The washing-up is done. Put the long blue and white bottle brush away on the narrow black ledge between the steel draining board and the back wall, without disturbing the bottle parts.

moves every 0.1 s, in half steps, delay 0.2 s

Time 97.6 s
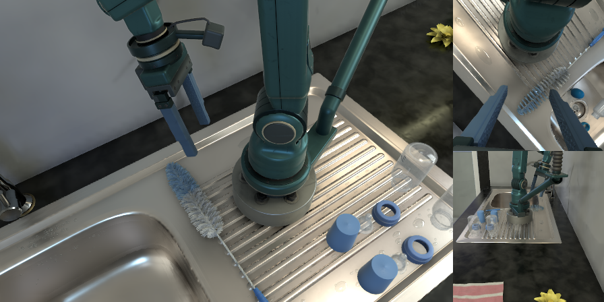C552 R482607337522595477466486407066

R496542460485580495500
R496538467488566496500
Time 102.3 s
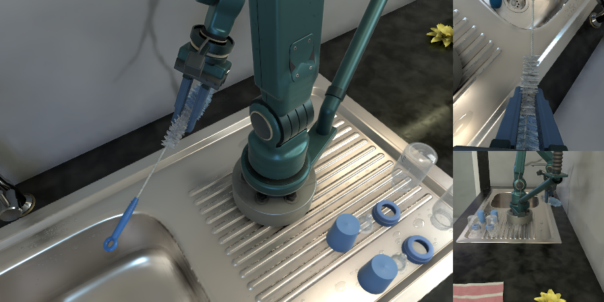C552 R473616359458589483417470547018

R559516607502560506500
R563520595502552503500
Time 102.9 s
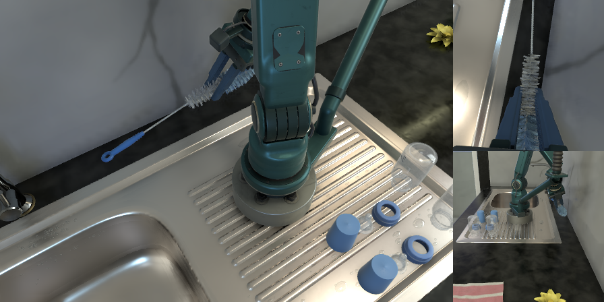C552 R486620383451587505447466578018

R509510514502504499500
hold
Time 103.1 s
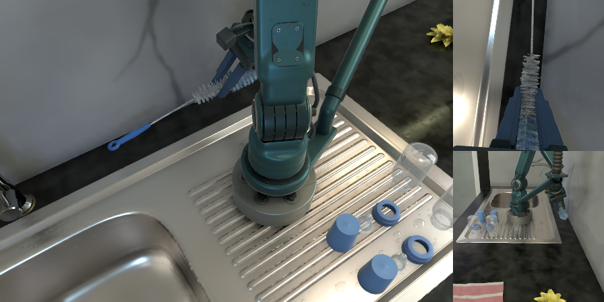C552 R488622385451587507450466580018

hold
hold
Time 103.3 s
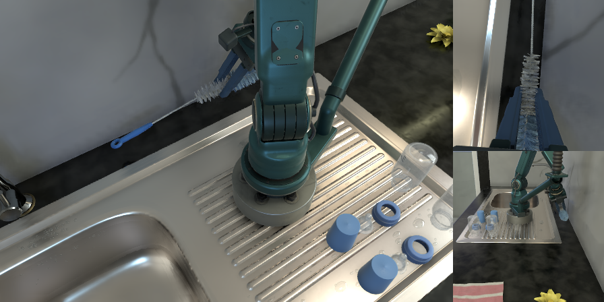C552 R489622386452587508451466580018

R498510501
R497520502
R496530505
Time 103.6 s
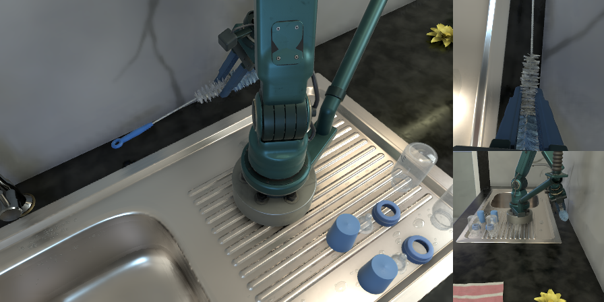C552 R489622386452587508451466580018

R497534507
R497532507
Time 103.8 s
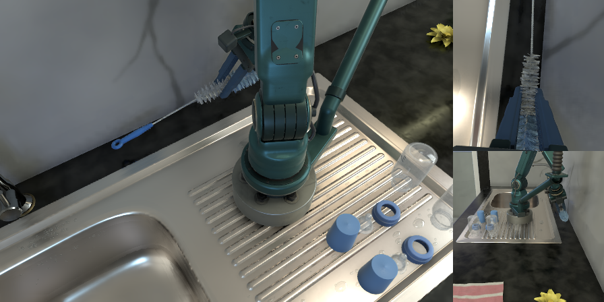C552 R488624386452587508451466580018

R497526507
R498518504
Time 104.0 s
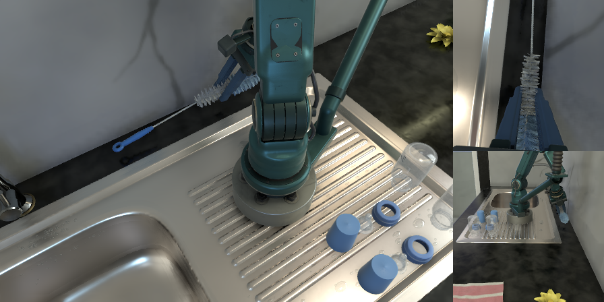C552 R488627387452587508451466580018

R498512504
R498506501
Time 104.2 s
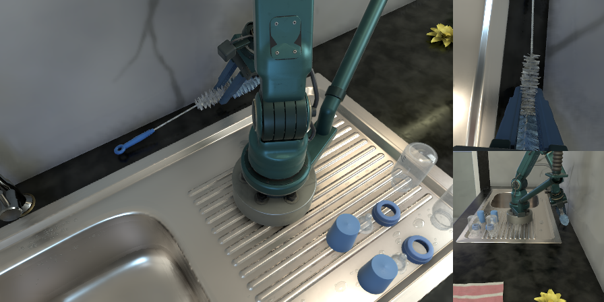C552 R488629387452587508451466580018

hold
hold
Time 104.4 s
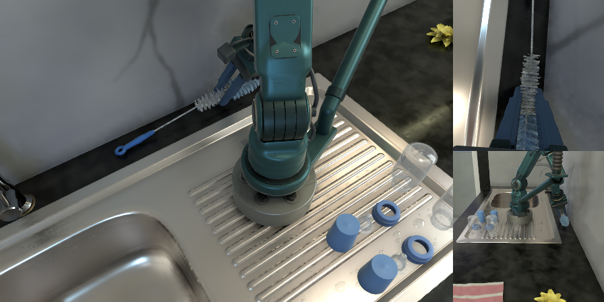C552 R488630388452587508451466580018

R500500500500500500530
hold
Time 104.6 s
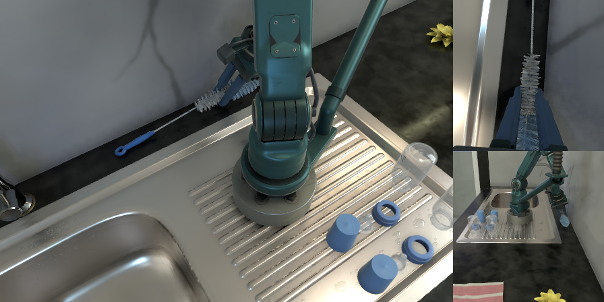C552 R488630388452587508451466580018

hold
hold
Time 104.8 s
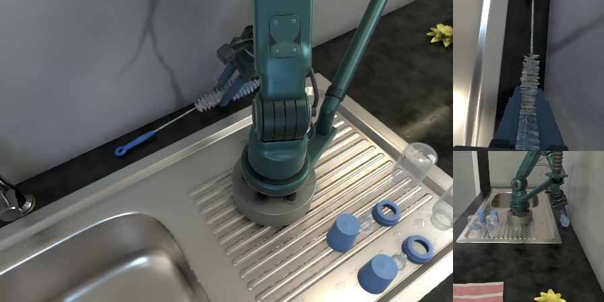C552 R488630388452587508451466580046

R502498499
R506490498
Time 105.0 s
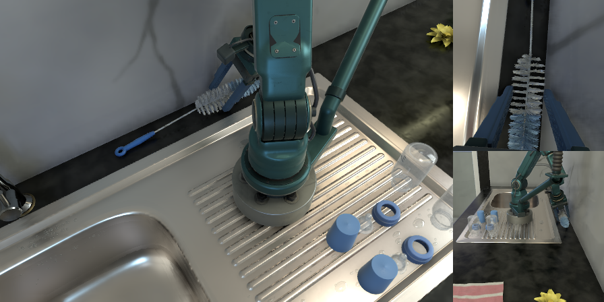C552 R488630388452587508451466580048

R512478497498500501504
R524458497
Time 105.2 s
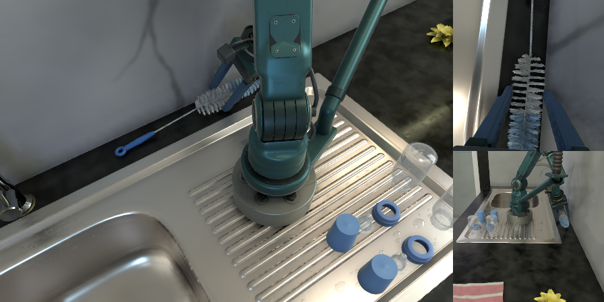C552 R488630388452587508451466580048

R535438495500500500509
R543420494
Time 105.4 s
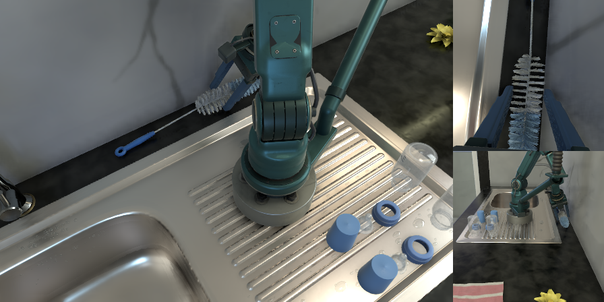C552 R489628387452587507451466580052

R550412492500500500520
R545420493
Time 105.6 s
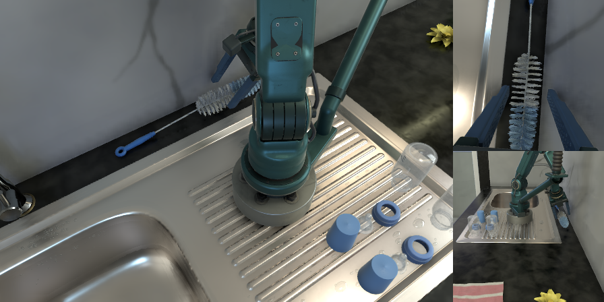C552 R492623387451587508451466580060

R539434494
R523458495
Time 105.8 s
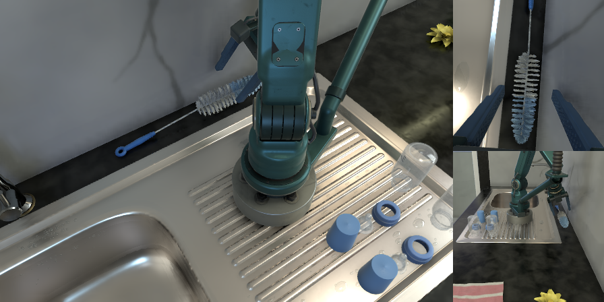C552 R496615386451587508451465580080

R512480497
hold
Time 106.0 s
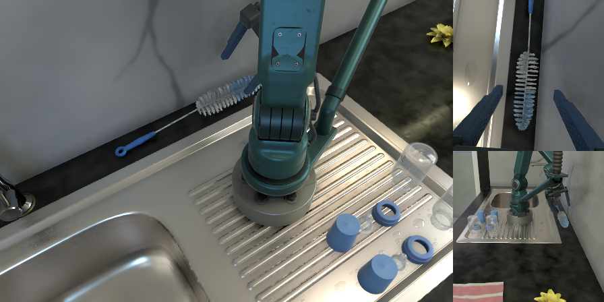C552 R499610386451587508451466580080

hold
hold
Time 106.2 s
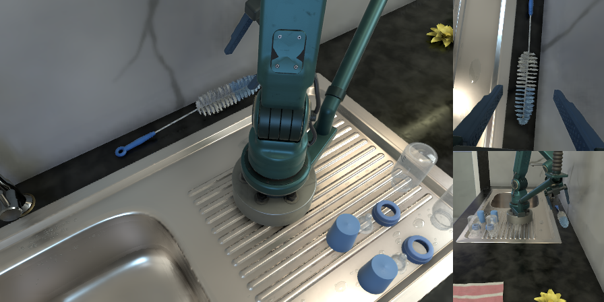C552 R500609386451587508451466580080

hold
hold
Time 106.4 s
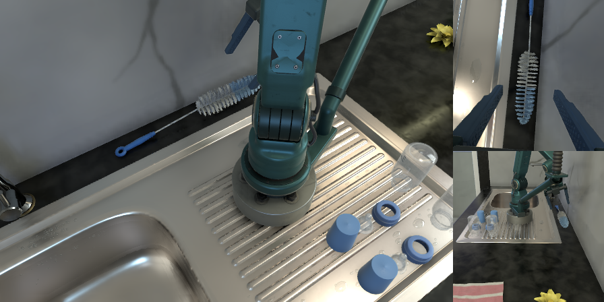C552 R500609386451587507451466580080

hold
hold
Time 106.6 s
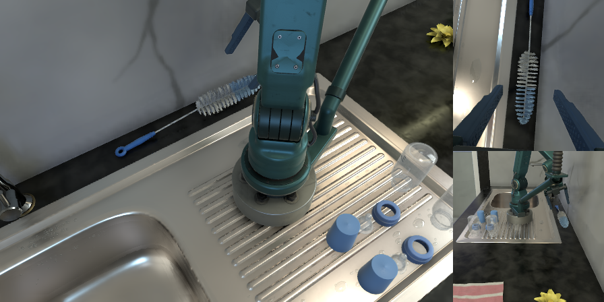C552 R500609386451587507451466580080

hold
hold
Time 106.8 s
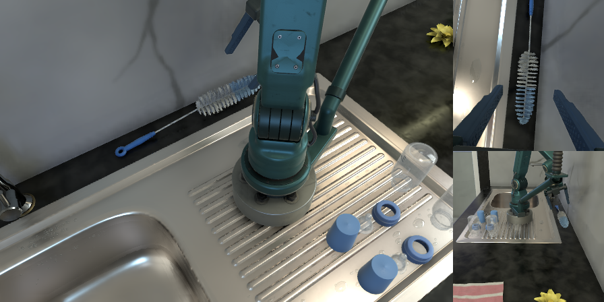C552 R500609386451587507451466580080

hold
hold
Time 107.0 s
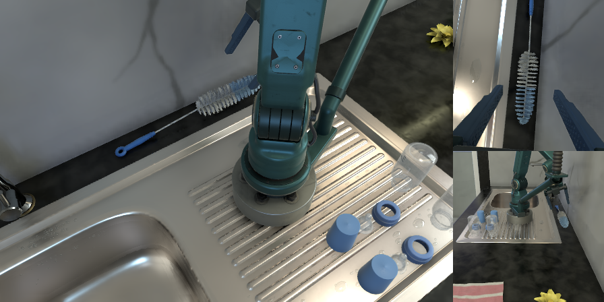C552 R500609386451587507451466580080

done
